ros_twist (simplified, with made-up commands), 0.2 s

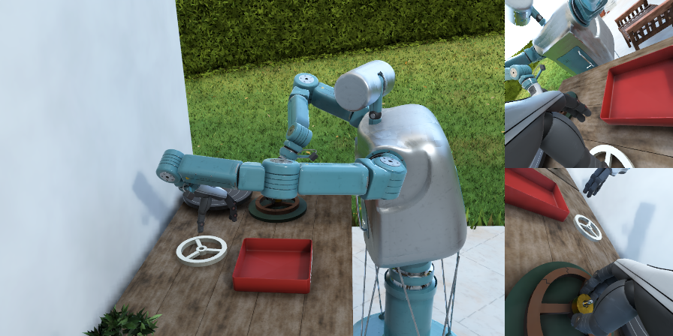R 451 -15 48, 1 -1 -100, 78 63 0, 26, tips 16 25 125, 25 67 125, 6 66 125. L 571 314 126, 0 0 -100, 72 70 0, 88, tips 15 5 125, 24 -98 125, 7 -99 125. Base. Camera 208 1507 800, 19 -90 -38, -98 -18 -6

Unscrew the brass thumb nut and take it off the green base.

right_twist: {linear: {x: -0.002, y: -0.001, z: 0.001}, angular: {x: 0.00, y: -0.01, z: -0.25}}
right_gripper: {position: 0.030}
right_thumb: {thumb_x: 0.000, thumb_y: -0.013, thumb_z: 0.002}
right_index: {index_x: 0.001, index_y: 0.011, index_z: 0.001}
right_middle: {middle_x: 0.000, middle_y: 0.009, middle_z: 0.001}
left_twist: {linear: {x: 0.000, y: 0.000, z: 0.000}, angular: {x: 0.00, y: 0.00, z: 0.00}}
left_gripper: {position: 0.088}
left_thumb: {thumb_x: 0.000, thumb_y: 0.000, thumb_z: 0.000}
left_index: {index_x: 0.000, index_y: 0.000, index_z: 0.000}
left_middle: {middle_x: 0.000, middle_y: 0.000, middle_z: 0.000}
cmd_vel: {linear: {x: 0.000, y: 0.000}, angular: {z: 0.00}}
